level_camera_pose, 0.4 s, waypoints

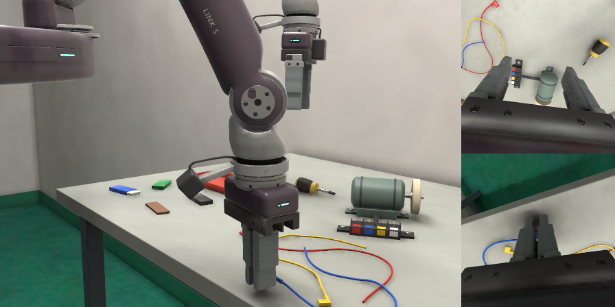R 38 265 590, 2 100 4, -51 -2 86, 8. L 123 75 920, -2 100 -6, 31 7 95, 75. Camera 1089, 0 18 98, 100 0 0
R509566397502600504449498586008 L531519480498600494531507595075

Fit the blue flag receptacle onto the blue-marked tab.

R511563397514596524436490576001 L528526455492597477534524591056
